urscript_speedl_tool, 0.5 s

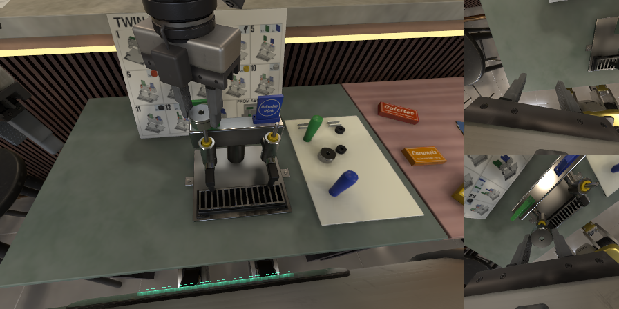R -49 205 223, 0 100 0, 91 0 -42, 41. L -301 218 179, 0 100 0, 97 0 -25, 59. Base. Head -6 55. Camera 428, 0 82 57, 100 0 0

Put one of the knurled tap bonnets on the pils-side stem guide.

speedl(in_tool([-0.001, 0.000, 0.010, 0.00, 0.00, 0.00]), a=5) # right
rq_move(169) # right
speedl(in_tool([0.000, 0.000, 0.000, 0.00, 0.00, 0.00]), a=5) # left
rq_move(117) # left
set_base([0.000, 0.000, 0.000])
set_head([0.00, 0.00])
